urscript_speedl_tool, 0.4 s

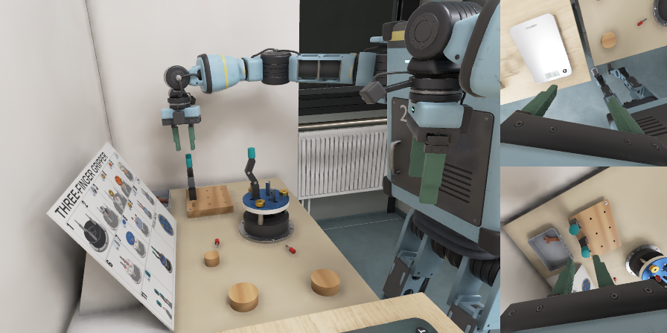R -213 270 982, 3 100 -3, 100 -3 0, 34. L 250 192 453, 0 100 0, 30 0 95, 94. Base. Camera 473, -1 33 94, 100 4 0

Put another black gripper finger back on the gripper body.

speedl(in_tool([0.029, 0.009, 0.045, 0.02, 0.08, -0.44]), a=5) # right
rq_move(176) # right
speedl(in_tool([0.000, 0.000, 0.000, 0.00, 0.00, 0.00]), a=5) # left
rq_move(36) # left
set_base([0.000, 0.000, 0.000])
